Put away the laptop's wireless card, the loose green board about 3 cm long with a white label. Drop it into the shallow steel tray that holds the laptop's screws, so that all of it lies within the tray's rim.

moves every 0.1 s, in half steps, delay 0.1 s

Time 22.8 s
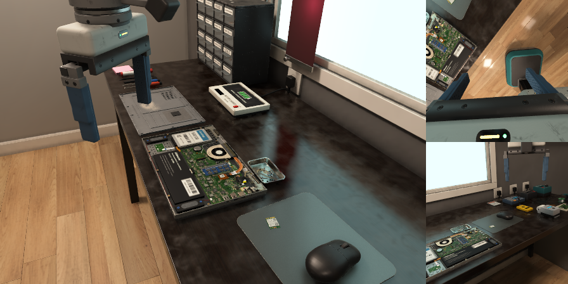C532 R464556351499600500460500408110e384458324

hold
R511506502500504500500
R528516509500512500494
R548528514500520500500
R565538518500526500489
R575546520500530500500
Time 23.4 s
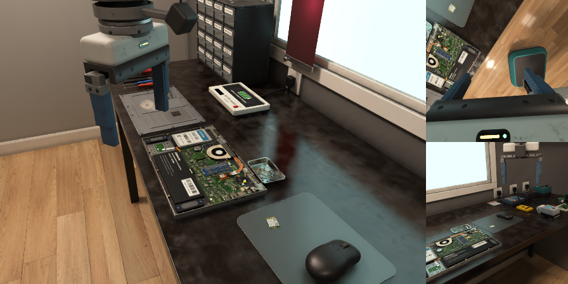C532 R473562354499600500448499414096e394462327

R579552522500532500486
R579554522501532498500
R579554522501532498486
R579554522501532498500
R579558522501534498486
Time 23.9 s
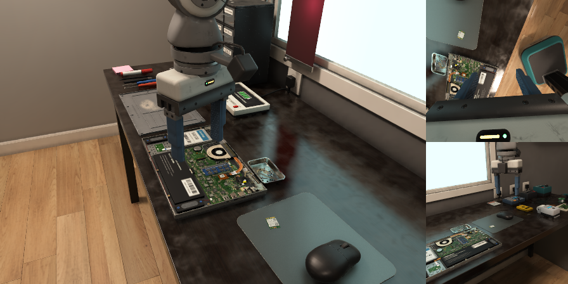C532 R492575359499600500427499432070e411473333

R575560520500534500500
R572562521500532500486
R570566521501532498500
R568568520501534498490
R565572518501534498500
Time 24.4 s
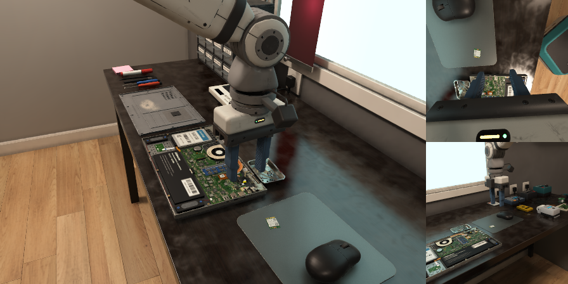C532 R514594365499600500408499461040e434497339

R560576518501532498500
R551574514499528497500
R538566511499520497500
R525552509500510500500
R516536505500504500500
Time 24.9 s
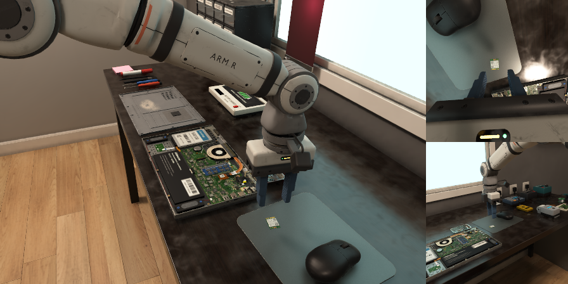C532 R526612368499600500402499482040e444519342

R508522503
hold
R500500500
hold
R500498500500500500494
R498506499
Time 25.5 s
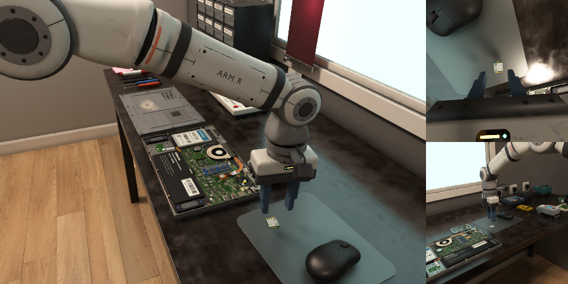C532 R528615368499600500402499482040e445522343

R494518498500500500491
R494530498
R498534499
R500530500
R498524499500498500500
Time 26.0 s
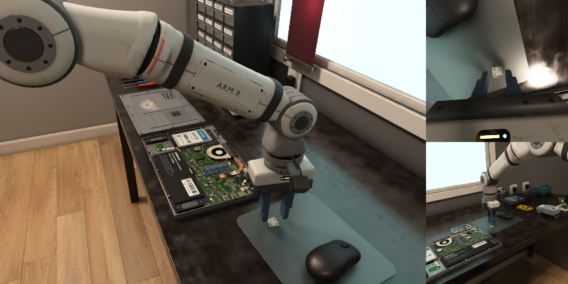C532 R527622368499600500402499482031e446524343

R498514499
R500508500
R500504500
R500502500
hold
